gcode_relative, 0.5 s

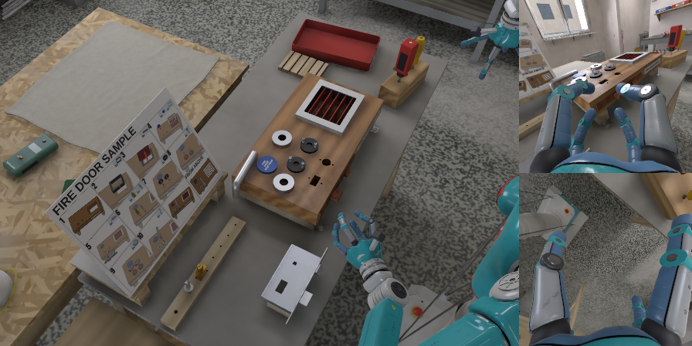R 349 -406 283, -1 1 -100, -5 -100 -1, 126, tips 0 -73 123, 96 0 108, 0 73 123, -96 0 109. L 424 205 163, 83 -56 -4, -44 -69 57, 44, tips 0 29 123, 29 0 123, 0 -29 123, -28 0 124. Base. Camera 195 841 1229, 37 -47 -80, -79 -61 -1

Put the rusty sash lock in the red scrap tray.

T2 G91 G1 X10.3 Y-51.0 Z-28.3 A-11.4 B1.1 C16.3 S44.4
